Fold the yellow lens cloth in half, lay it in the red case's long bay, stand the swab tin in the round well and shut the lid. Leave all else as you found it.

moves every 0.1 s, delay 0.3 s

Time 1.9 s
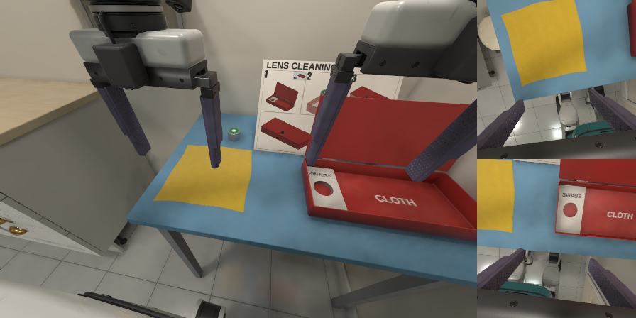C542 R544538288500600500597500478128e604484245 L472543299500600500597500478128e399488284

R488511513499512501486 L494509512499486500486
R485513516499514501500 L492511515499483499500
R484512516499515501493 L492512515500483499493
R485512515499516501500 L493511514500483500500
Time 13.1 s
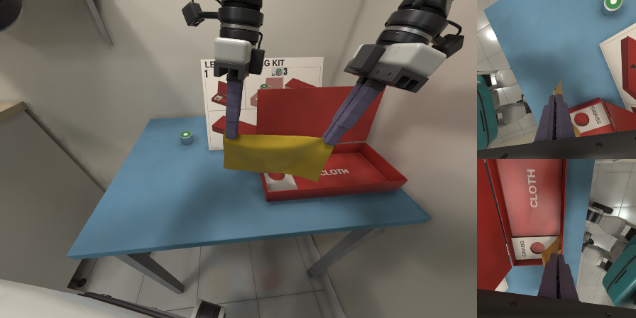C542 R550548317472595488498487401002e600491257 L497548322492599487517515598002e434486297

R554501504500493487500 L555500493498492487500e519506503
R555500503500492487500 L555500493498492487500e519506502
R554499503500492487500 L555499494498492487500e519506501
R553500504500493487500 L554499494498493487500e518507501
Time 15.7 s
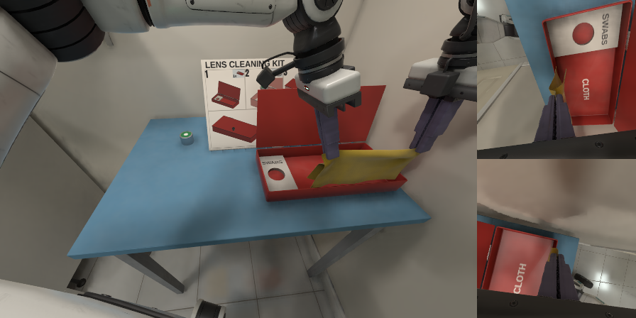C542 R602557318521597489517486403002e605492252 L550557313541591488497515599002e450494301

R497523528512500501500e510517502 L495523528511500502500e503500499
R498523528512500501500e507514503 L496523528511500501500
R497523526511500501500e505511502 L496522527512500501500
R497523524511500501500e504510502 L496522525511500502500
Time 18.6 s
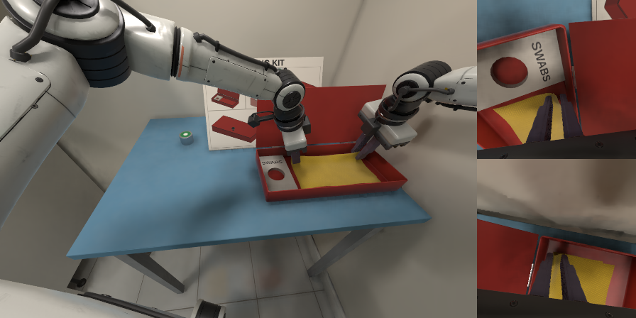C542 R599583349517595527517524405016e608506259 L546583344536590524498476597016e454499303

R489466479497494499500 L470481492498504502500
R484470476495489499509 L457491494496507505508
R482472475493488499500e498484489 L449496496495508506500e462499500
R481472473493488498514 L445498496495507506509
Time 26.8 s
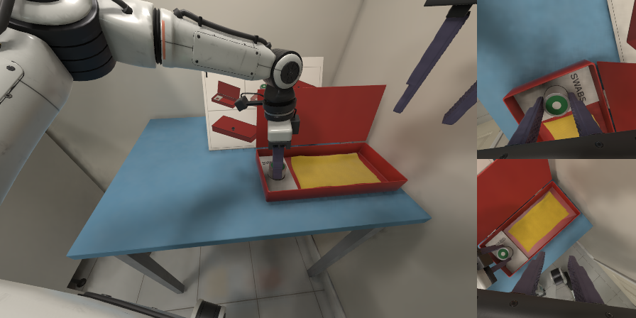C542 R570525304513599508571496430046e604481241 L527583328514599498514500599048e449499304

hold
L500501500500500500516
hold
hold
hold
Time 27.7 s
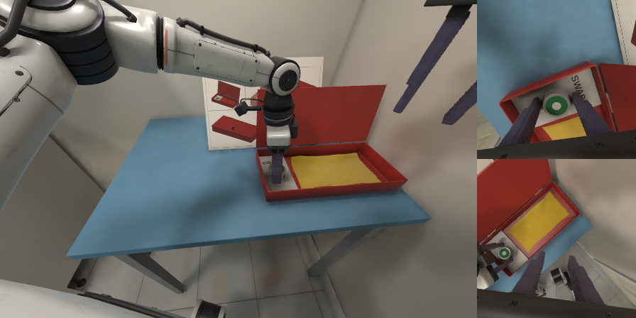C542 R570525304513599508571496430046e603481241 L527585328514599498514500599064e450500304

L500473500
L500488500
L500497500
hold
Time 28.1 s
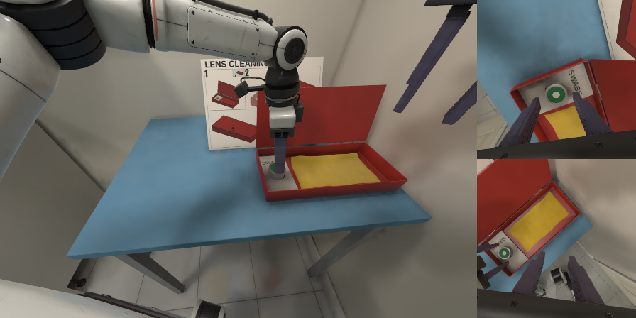C542 R570525304513599508571496430046e603481241 L527570328514599498514500599064e449493301

hold
B501500497
B502500486
B504500472
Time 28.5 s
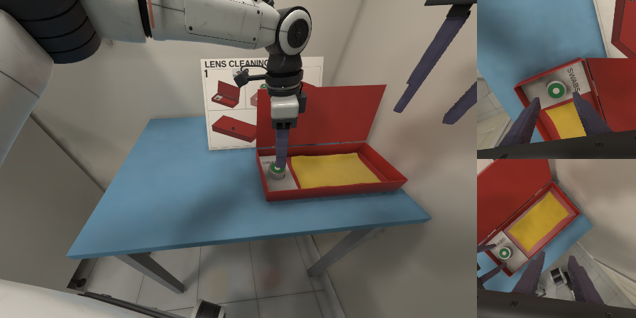C542 R570525304513599508571496430046e603481241 L527569328514599498514500599064e449493300

R502500499 B506500458
L501500500 B508499446
B509499437
B510500432
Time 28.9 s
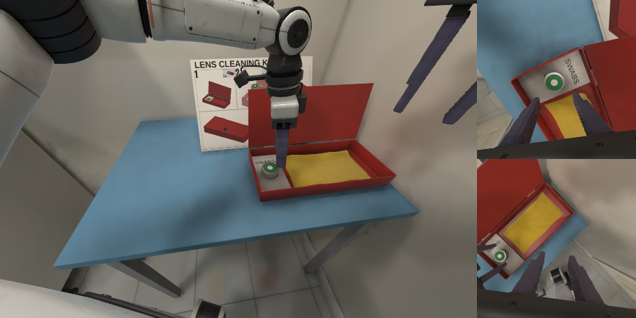C542 R570525304514599508571496430046e603481242 L527569328514599498514500599064e448493299

R500500499500501500500 L501500500 B511500430
B511499430
B510499434
B508499442
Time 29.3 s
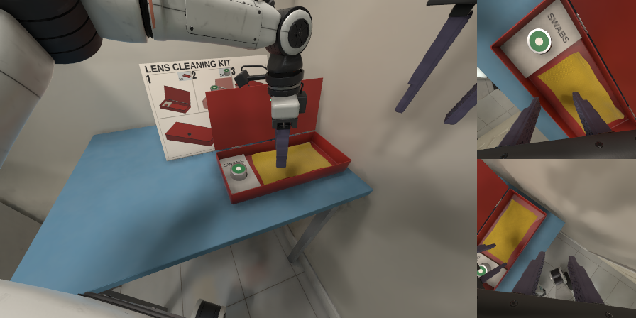C542 R571525304513599508571496429046e604481240 L527569328514599498514500599064e450493300

R499500500 L499500500 B507500453
L499500500 B505500465
R499500501 B503500479
L499500500
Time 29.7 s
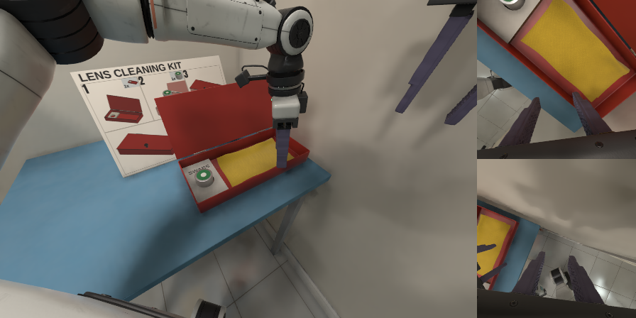C542 R571525304513599508570496429046e604481240 L527569328513599498514500599064e449493301

R499500501500499500500 L498500500
R499500501
hold
hold
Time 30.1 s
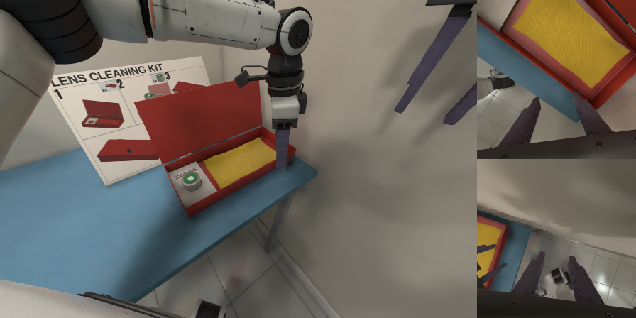C542 R570525304513599508571496430046e604481241 L527569328514599498514500599064e449493301

L489486506501506500497
L478472512503511500493
L473464515504514500500
L472462516504515500489
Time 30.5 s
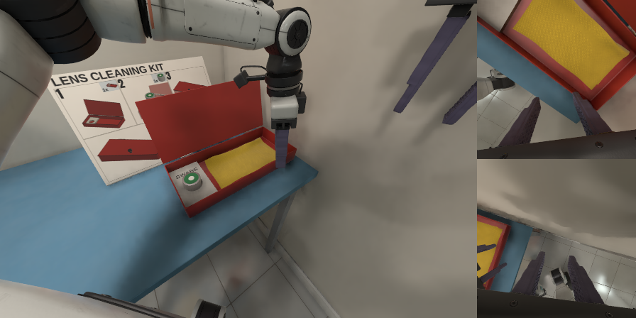C542 R570525304513599508571496430046e603481241 L525567329513599498518499598064e447492300

L471461517504516501500e483490494
L470461517504516501496e486490493
L470461516504515501500e487493494
L470462517504515500496e489495496
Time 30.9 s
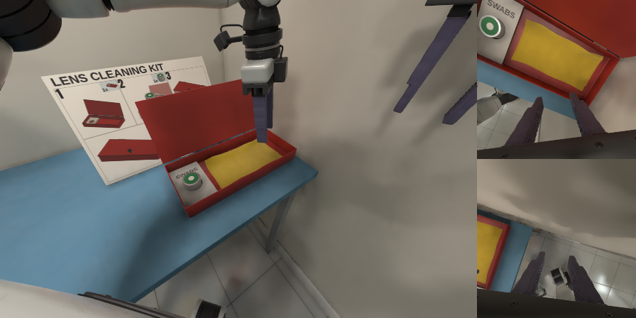C542 R570525304513599508571496430046e604481241 L513550336514599502540493591053e438489298

L470466518504516500500e492495497
L470471521504515501500
L468481526503512501500
L464490531502510501500
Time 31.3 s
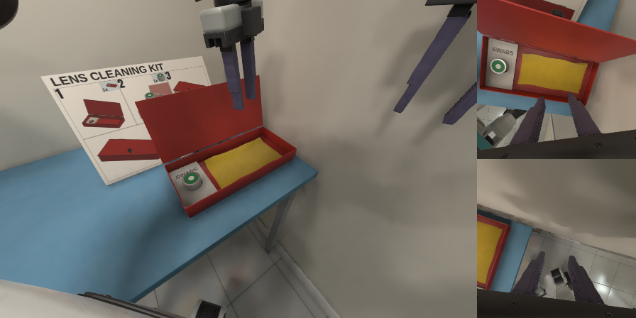C542 R570525304513599508571496430046e604481241 L499533344515599504560488579045e432486296

L462497535502509501500
L463500535503509500500
L467502532503508500500
L472502527502506501500
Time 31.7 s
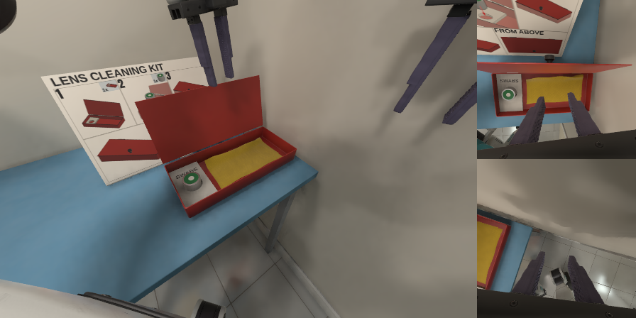C542 R570525304513599508571496430046e604481241 L486527355515599505572486568045e431488297

L485501516
L496500505501501501500
hold
hold
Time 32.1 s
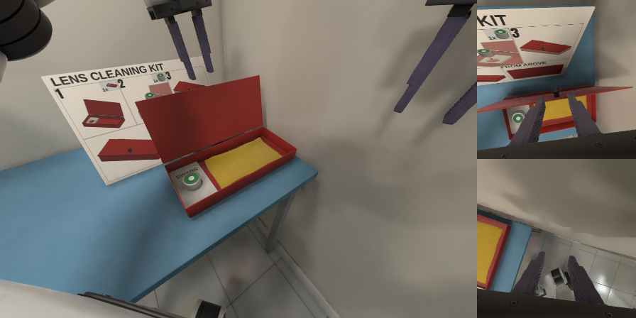C542 R570525304513599508571496430046e604481241 L472528368516599506579484560045e435493301

L502512502e493501500
L504524504e488504501
L504528503500499500500
L504526502
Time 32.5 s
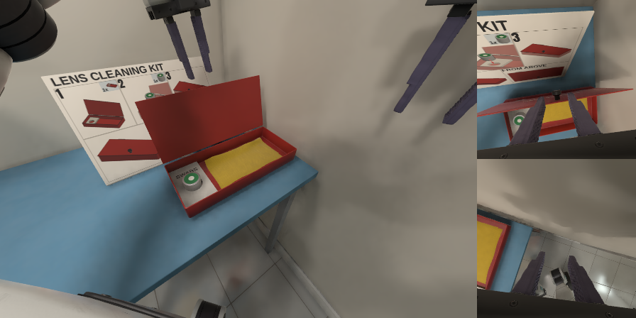C542 R570525304513599508571496430046e604481241 L472530369515599507579484559045e434493301

L504525502
L504522502
L503513501
L501504500
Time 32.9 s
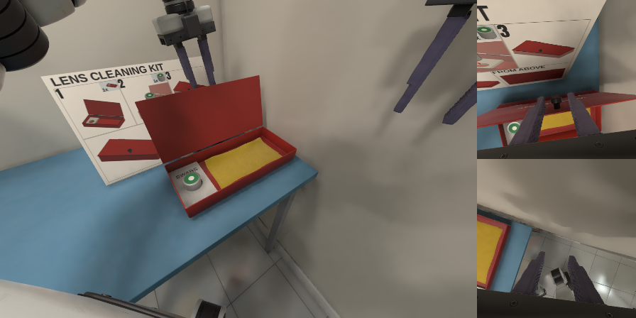C542 R570525304513599508571496430046e604481241 L474542370515599507579484560045e428496302

hold
L500500500500500500473
hold
hold
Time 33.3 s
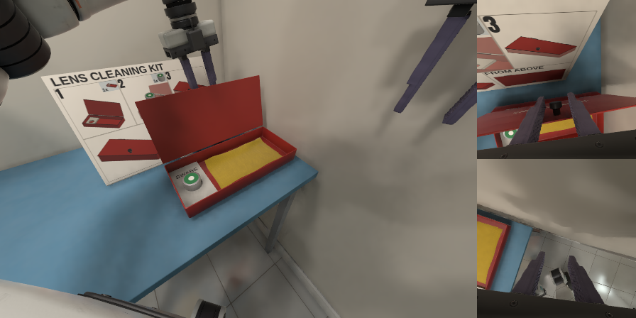C542 R570525304513599508571496430046e604481241 L475545370515599507578484560045e427498303

hold
hold
hold
hold
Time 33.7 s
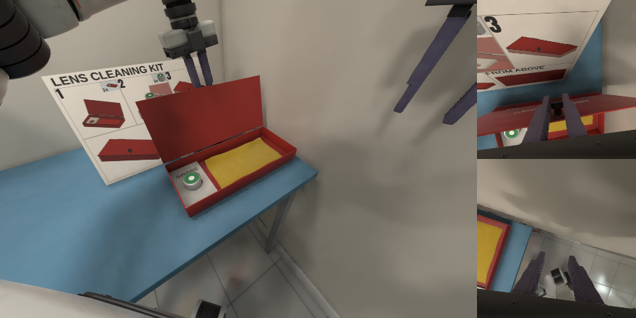C542 R570525304513599508571496430046e604481241 L475545370515599507578484560023e427498303

hold
L510495488501503500500
L519491474501505500500
L526492465501506500500
L527496462500506500500e492489492
L528503462499506500500e496491493
L528508462498505501500e499494496
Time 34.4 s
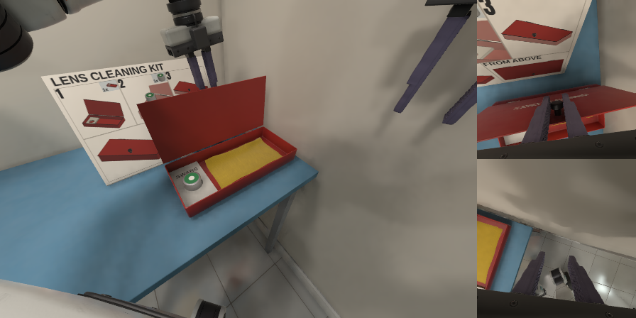C542 R570525304513599508571496430046e604481241 L481543361515599508582484555024e423495301

L526514463498505501500e502497499
L525520465498505502500
L522525468497504503500
L520530472496504503500
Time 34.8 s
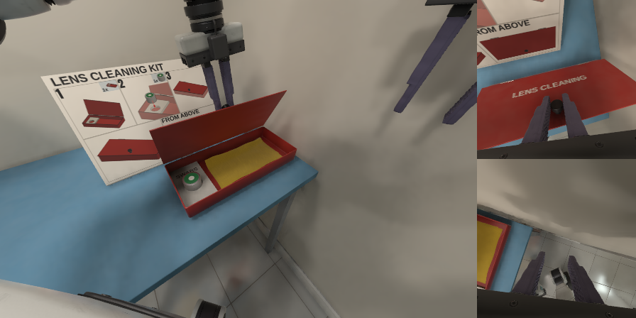C542 R570525304513599508571496430046e604481241 L492547344512599506587487548024e423492298

L516535476496503503500
L513537481497502504500e514508507
L509532487497502504500e513507506
L505525492497501503500e510507505
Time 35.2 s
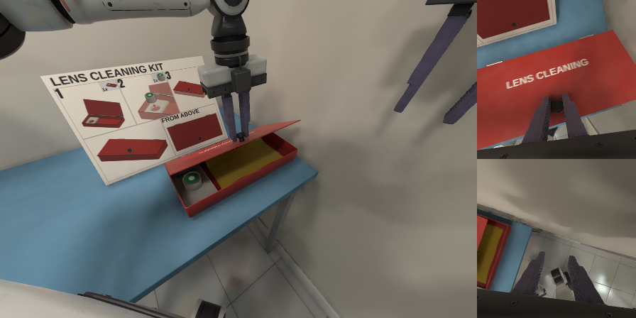C542 R570525304513599508571496430046e604481241 L501561332507600502590493543024e427494301

L504519495
L503516496498500501500
L502509497
hold
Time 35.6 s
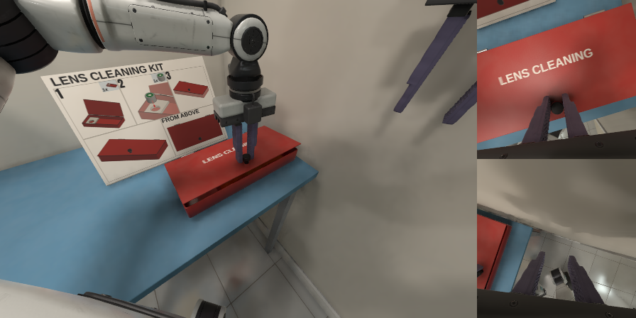C542 R570525304513599508571496430046e604481241 L503573328502600499591499542024e432497303

hold
L501500499499500500513
hold
hold
hold
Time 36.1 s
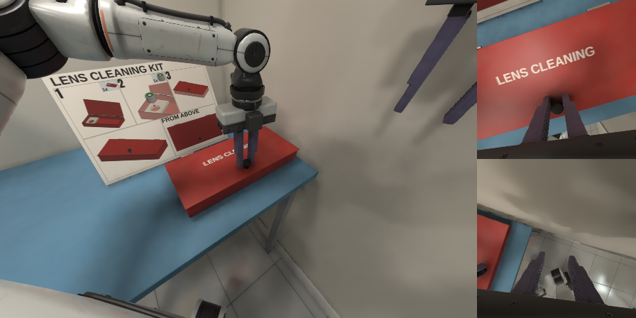C542 R570525304513599508571496430046e604481241 L503575328501600498591500542023e433498304

hold
hold
L499498501500500500517
L499489500
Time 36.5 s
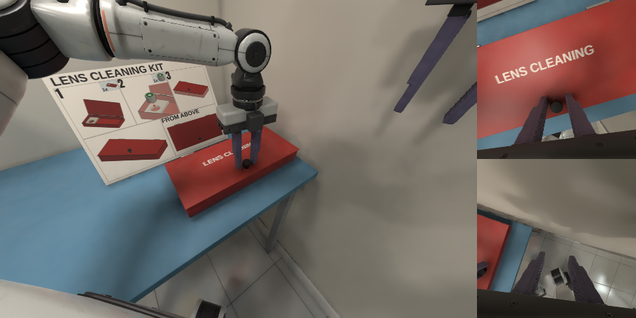C542 R570525304513599508571496430046e604481241 L504575328501600498591500542036e433498304

L500479499500500500513
L500473500
L500469500500500500514
L500464501e503486492
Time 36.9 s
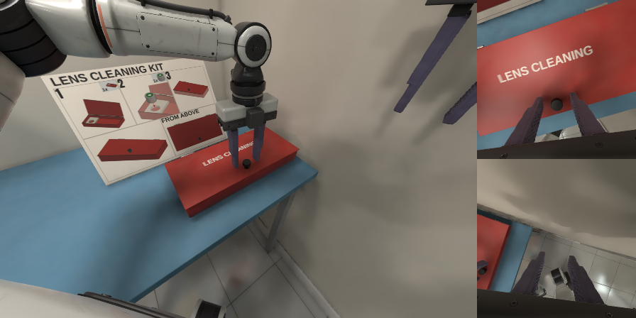C542 R570525304513599508571496430046e604481241 L504571328501600498591500542067e433496303

L500461501500500500509e505484491
L500464500e505487492
L500471500e505490494
L500483501
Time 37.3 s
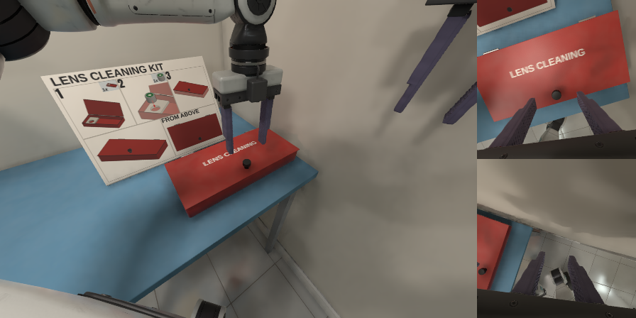C542 R570525304513599508571496430046e604481241 L504555328501600498591500542090e434491300

hold
hold
hold
hold
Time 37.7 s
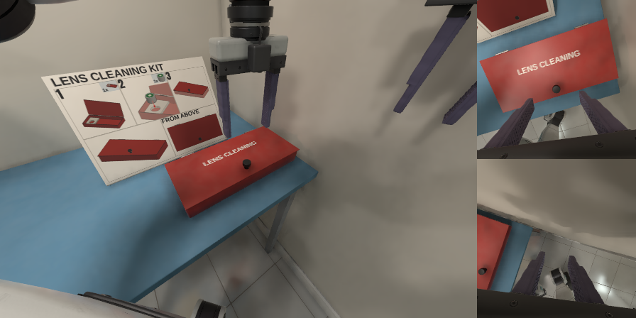C542 R570525304513599508571496430046e604481241 L504547328501600498591500542090e435488298

hold
hold
hold
hold
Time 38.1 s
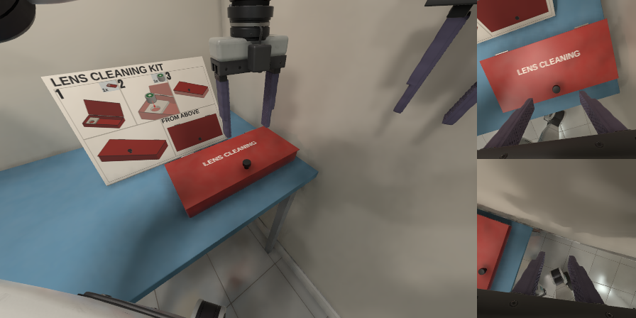C542 R570525304513599508571496430046e604481241 L504547328501600498591500542090e435488298

hold
hold
hold
hold
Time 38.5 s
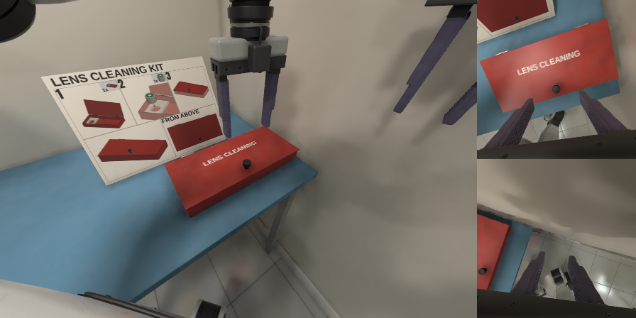C542 R570525304513599508571496430046e604481241 L504547328501600498591500542090e435488298

done
